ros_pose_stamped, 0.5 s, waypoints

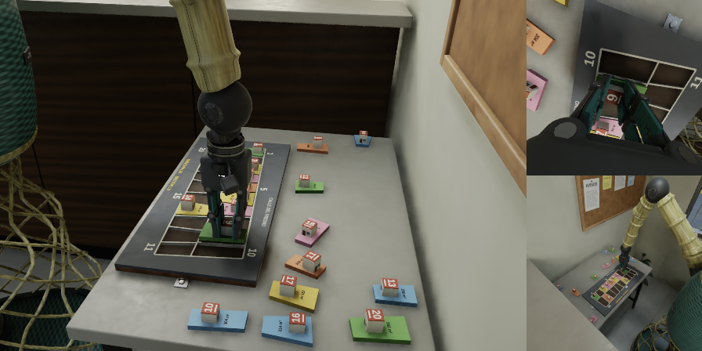R 567 -403 48, 0 0 -100, -92 38 0, 23. Base. Camera 457 -1090 541, 22 84 -49, 97 -24 1
pose: {position: {x: 0.5674, y: -0.4029, z: 0.0484}, orientation: {x: -0.555, y: 0.832, z: 0.002, w: 0.000}}
gripper: {position: 0.0231}
base: {forward: 0.0000, left: 0.0000, turn_left: 0.000}

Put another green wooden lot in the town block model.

pose: {position: {x: 0.5672, y: -0.4031, z: 0.0380}, orientation: {x: -0.560, y: 0.829, z: 0.006, w: -0.003}}
gripper: {position: 0.0003}
base: {forward: 0.0004, left: 0.0000, turn_left: 0.000}
